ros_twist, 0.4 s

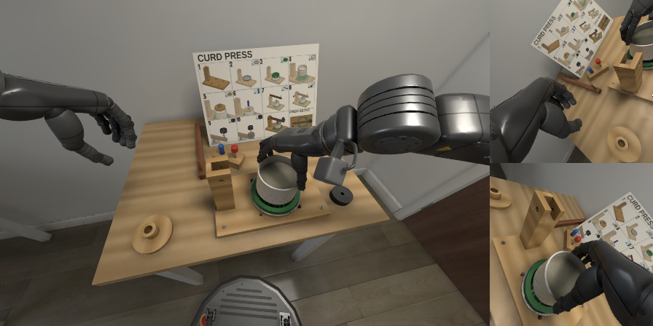R 399 -56 126, 3 4 -100, 63 77 5, 96, tips 15 -11 123, 21 102 124, 4 101 125, -13 96 122, -28 94 107. L 350 248 229, 0 0 -100, -95 30 0, 28, tips 15 -25 124, 21 -68 125, 4 -69 125, -12 -69 121, -28 -71 109. Base. Head 4 40. Camera 163 7 431, 64 5 -77, 7 -100 -1

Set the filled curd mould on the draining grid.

right_twist: {linear: {x: 0.002, y: 0.002, z: -0.041}, angular: {x: -0.02, y: 0.00, z: 0.00}}
right_gripper: {position: 0.083}
right_thumb: {thumb_x: 0.000, thumb_y: 0.000, thumb_z: 0.000}
right_index: {index_x: 0.000, index_y: 0.000, index_z: 0.000}
right_middle: {middle_x: 0.000, middle_y: 0.000, middle_z: 0.000}
right_ring: {ring_x: 0.000, ring_y: 0.000, ring_z: 0.000}
right_little: {little_x: 0.000, little_y: 0.000, little_z: 0.000}
left_twist: {linear: {x: 0.000, y: 0.000, z: 0.000}, angular: {x: 0.00, y: 0.00, z: 0.00}}
left_gripper: {position: 0.029}
left_thumb: {thumb_x: 0.000, thumb_y: 0.000, thumb_z: 0.000}
left_index: {index_x: 0.000, index_y: 0.000, index_z: 0.000}
left_middle: {middle_x: 0.000, middle_y: 0.000, middle_z: 0.000}
left_ring: {ring_x: 0.000, ring_y: 0.000, ring_z: 0.000}
left_little: {little_x: 0.000, little_y: 0.000, little_z: 0.000}
cmd_vel: {linear: {x: 0.000, y: 0.000}, angular: {z: 0.000}}
head: {pan: 0.00, tilt: 0.00}
